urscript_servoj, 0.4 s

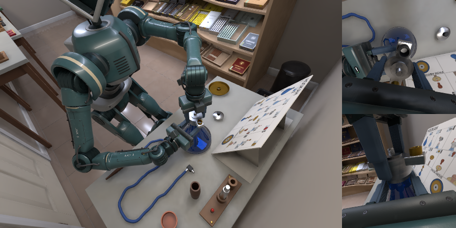R joints 6 38 -16 105 -59 43 -80, 467 -128 160, 44 90 1, 90 -44 0, 46. L joints 92 -12 -87 59 -90 93 -159, 465 -130 198, 0 0 -100, 77 64 0, 57. Torso joints 327. Base. Camera 575 -519 722, -31 55 -77, 93 36 -11
servoj([0.0973, 0.6614, -0.2838, 1.8285, -1.0333, 0.7427, -1.3928]) # right
rq_move(148) # right
servoj([1.5978, -0.2061, -1.5237, 1.0329, -1.5691, 1.6245, -2.7738]) # left
rq_move(124) # left
set_torso([0.327])
set_base([0.000, 0.000, 0.0000])

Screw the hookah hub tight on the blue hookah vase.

servoj([0.0998, 0.6632, -0.2877, 1.8281, -1.0362, 0.7447, -1.3903]) # right
rq_move(171) # right
servoj([1.5986, -0.2101, -1.5245, 1.0235, -1.5689, 1.6241, -2.8922]) # left
rq_move(91) # left
set_base([0.000, 0.000, 0.0002])
